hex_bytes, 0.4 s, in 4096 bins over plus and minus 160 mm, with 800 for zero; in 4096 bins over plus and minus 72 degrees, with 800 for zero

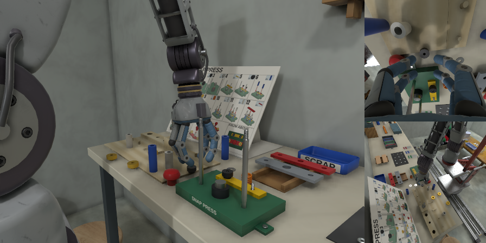R 28 232 611, 7 99 -12, 86 0 51, 35, tips 18 -26 147, 18 25 146, -18 26 146, -18 -25 146. Camera 1104, -1 22 97, 100 2 0

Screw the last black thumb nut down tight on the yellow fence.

82481F8C17D37FE6B4B8A800800800800800800800800800800800800
